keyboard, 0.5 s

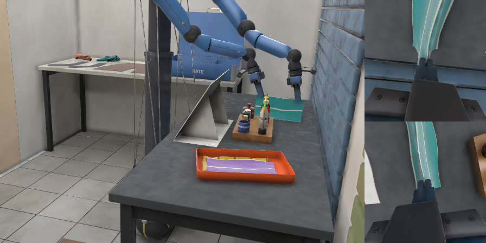R 441 452 2039, 36 92 -13, -35 0 -93, 2. L 622 454 1970, 20 98 -7, 35 0 94, 2. Base. Camera 568, 1 29 96, 100 -4 0

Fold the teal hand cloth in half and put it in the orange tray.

R> s1 x2 L> r1 x1
